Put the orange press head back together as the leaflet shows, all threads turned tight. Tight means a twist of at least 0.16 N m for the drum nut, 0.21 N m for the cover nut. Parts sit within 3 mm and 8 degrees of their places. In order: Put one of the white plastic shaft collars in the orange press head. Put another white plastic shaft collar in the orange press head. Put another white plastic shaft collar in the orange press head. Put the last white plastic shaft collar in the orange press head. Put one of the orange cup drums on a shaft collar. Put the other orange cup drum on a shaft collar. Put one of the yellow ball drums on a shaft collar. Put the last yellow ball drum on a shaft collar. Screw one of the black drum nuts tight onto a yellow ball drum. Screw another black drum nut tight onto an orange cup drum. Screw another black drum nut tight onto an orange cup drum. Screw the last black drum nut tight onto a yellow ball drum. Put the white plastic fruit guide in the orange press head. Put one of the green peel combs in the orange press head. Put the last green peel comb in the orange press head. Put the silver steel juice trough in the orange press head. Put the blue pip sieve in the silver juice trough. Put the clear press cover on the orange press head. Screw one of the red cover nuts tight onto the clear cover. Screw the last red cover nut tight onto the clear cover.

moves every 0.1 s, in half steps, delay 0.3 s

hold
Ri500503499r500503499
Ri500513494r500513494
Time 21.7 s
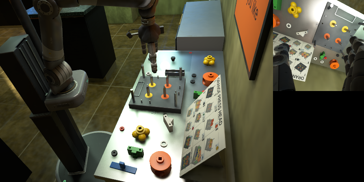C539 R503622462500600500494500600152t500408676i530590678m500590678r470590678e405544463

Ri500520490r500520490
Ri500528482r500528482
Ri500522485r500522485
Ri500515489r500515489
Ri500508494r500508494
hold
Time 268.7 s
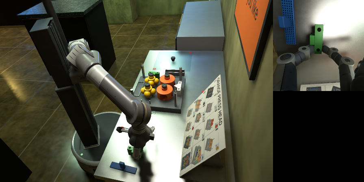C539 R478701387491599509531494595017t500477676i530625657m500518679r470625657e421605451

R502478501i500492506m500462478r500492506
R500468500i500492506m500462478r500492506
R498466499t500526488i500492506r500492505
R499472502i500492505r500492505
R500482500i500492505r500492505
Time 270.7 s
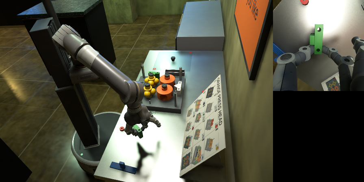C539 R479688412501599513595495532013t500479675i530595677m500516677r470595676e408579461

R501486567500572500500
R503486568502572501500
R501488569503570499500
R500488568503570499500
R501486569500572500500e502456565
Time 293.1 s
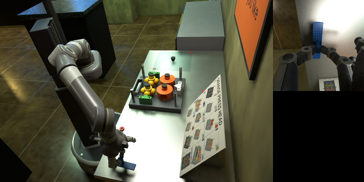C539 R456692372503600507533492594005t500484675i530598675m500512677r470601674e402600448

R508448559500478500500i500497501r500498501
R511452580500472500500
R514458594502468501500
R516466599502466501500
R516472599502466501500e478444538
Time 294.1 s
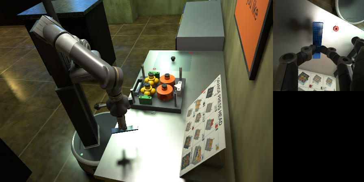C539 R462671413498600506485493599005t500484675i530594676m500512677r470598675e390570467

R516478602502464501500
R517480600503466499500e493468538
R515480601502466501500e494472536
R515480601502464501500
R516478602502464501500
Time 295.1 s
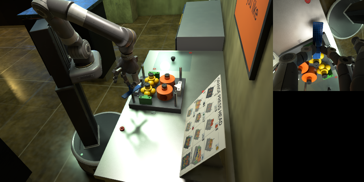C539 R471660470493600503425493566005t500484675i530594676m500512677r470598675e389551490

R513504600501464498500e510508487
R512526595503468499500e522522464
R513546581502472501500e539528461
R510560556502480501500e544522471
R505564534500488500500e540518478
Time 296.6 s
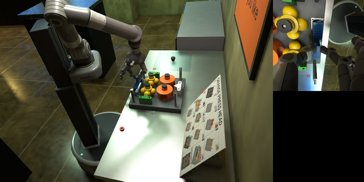C539 R477678507494600500404494526005t500484675i530594676m500512677r470598675e400559479

R496516500499500487500
R498522499500500496500
R499514497
R497504493
R499502497494500501500
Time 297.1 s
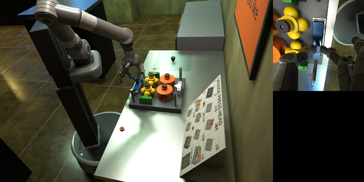C539 R475681507508600498404508527005t500484675i530594676m500512677r470598675e392557480

R501504503492500502500
R499504506
R495502504498500503500
R500502500503500511500
R511504497504500519500
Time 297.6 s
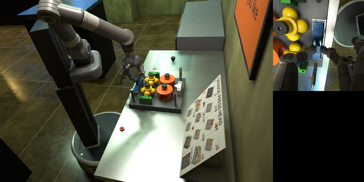C539 R475683507507600495404508527005t500484675i530594676m500512677r470598675e395556482

R514506497506500520500
R513506499506500518500
R507510500
R502514501
R499516502
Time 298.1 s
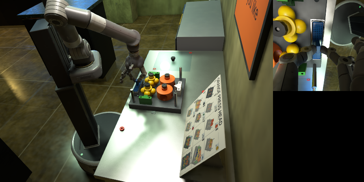C539 R476684506492600499404492527005t500484675i530594676m500512677r470598675e405560478

R500514500
R500516500
R500518500
hold
R500502500
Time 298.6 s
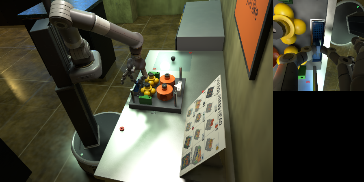C539 R477688506491600499404492527005t500484675i530594676m500512677r470598675e408562477

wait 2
Rt500519492m500470484r500499500
R500498500t500506498m500489496
Rt500499500m500501500r500501500
Rt500498500m500502500r500501500
Rt500497500m500502500
R500496500t500496500m500503500
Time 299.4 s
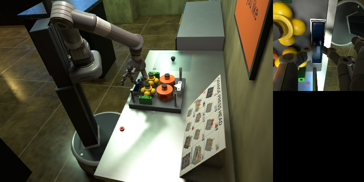C539 R477689506491600499404492527007t500483675i530594676m500513678r470596676e408563477

R500480500t500485500i500514493m500514499r500513492
R502460501t500478500i500517491m500522499r500519488
R506440506t500478501i500521488m500523500r500520487
R510426514500502500500t500485500i500518488m500515500r500515489
R521424530500506500500i500513490r500509492
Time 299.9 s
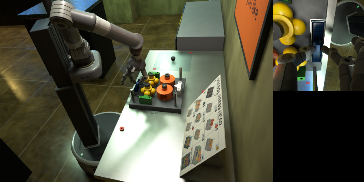C539 R477686506491600499404492527024t500475675i530601673m500522678r470603672e406560479

R534428547502508501500t500497500i500508493r500506495
R550448564502510501500
R559470575500512500500r500502498
R561490580501514498500e573510515
R561504580501514498500i500501499e578518511
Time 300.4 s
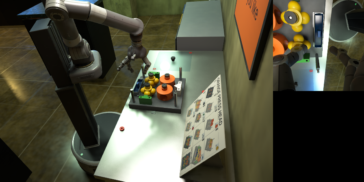C539 R483667514492600500405492531061t500457676i530623659m500541678r470624658e406554487

R560516578501512498500r500504496
R561522580501512498500r500505496
R561524580502512497500
R560524578500514496500
R560526578500514496500r500501499
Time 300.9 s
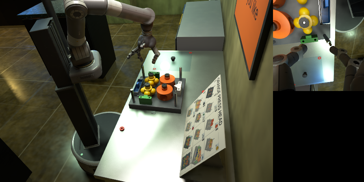C539 R500667536492600501410492543061t500457676i530624657m500541678r470621661e429559492

R561526580502512497500
R560526578501512498500e573542538
R560526578499514497500e570542543
R560526578500514496500e565542548
R560526578500512496500
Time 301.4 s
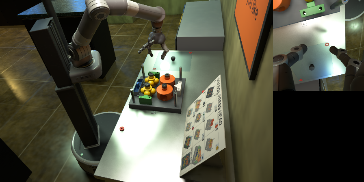C539 R517673559493600502416493554061t500457676i530625657m500541678r470625657e451569503

R561528576500512496500
R560530578502512497500
R556534573502512497500
R555538567499512497500
R547542557499510497500
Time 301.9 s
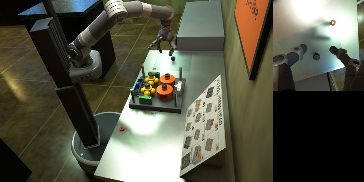C539 R534681580495600502424495565061t500457676i530625657m500541678r470625657e468582519

R535544546500508496500
R522542525
R511536512501502498500e513530506
R505522503
R503506499501500498500
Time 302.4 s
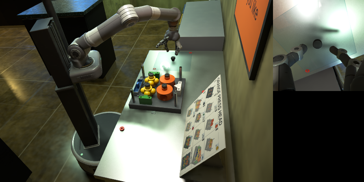C539 R546692597496600503430496572061t500457676i530625657m500541678r470625657e477594534

hold
hold
R500514500t500504500m500496500
R498526499t500505500
R498534496t500505500m500495500
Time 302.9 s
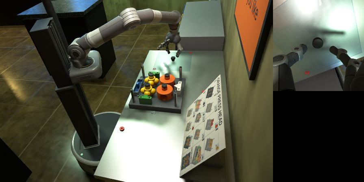C539 R547696598497600503431496572061t500457676i530625657m500541678r470625657e478597533

R499534497t500505500m500495500
R498528499t500505500
R500518500t500505500m500495500
R500508500t500505500m500496500
Rt500505500m500496500
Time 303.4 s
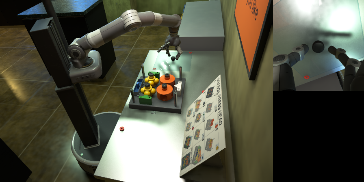C539 R547703597497600503431496572050t500462676i530625657m500535678r470625657e480600533

Rt500505500m500496500
Rt500505500m500496500
Rt500505500m500496500
Rt500505500m500496500
Rt500500499m500496500
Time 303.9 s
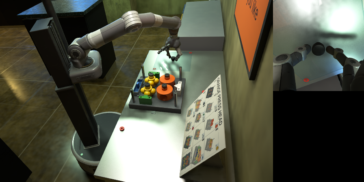C539 R547705597497600503431496572038t500469676i530625657m500530678r470625657e480601533

Rt500501500m500499500
R499492502t500511496i500497503m500485495r500497502
R500484500t500522492i500493506m500471488r500494505
R500472500t500529488i500493506m500461481r500493506
R500464500t500527489i500492506r500492506
R500462500t500527489i500492506m500461481r500492506
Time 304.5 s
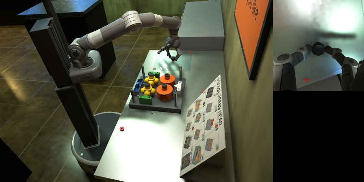C539 R547704597497600503431496572030t500472676i530624658m500525678r470623658e480600533

R500472500i500492506r500492506
R501484498i500492505r500492505
Rt500526489i500492505r500492505
Ri500492505r500492505
Ri500492505r500492505
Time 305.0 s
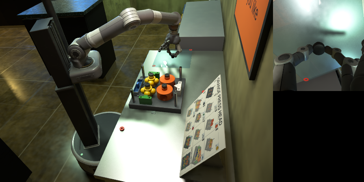C539 R547697597497600503431496572027t500474675i530612667m500525677r470612667e478596534

R500494500i500492505r500492504
R498476499
R498454496e492482490
R495436490500506500500i500499500r500496502
R492426476500512500500
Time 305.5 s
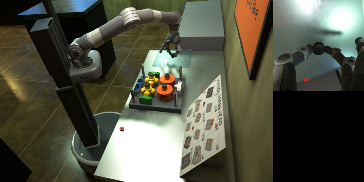C539 R547696597497600503431496572027t500474675i530600674m500525677r470599674e477595533

R484422457500518500500
R478424441500526500500i500498500r500499500
R473436426502532501500
R468448419501536503500i500497501
R467458413499538502500e448454444
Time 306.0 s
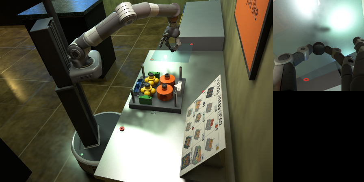C539 R544678590498600503439496579027t500474675i530598675m500525677r470595677e470582526

R466466411499540502500
R466474408501542503500
R466476408502542501500
R464478407499542502500
R464478407499542502500
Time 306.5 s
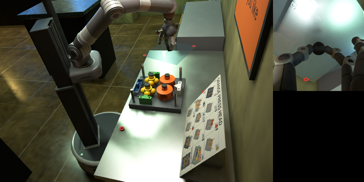C539 R535666567499600504472495596027t500474675i530595676m500525677r470594676e454569511

R464480407499542502500
R465480405499540502500e440472475
R466480408502540501500
R466480408502542501500
R464482407499542502500
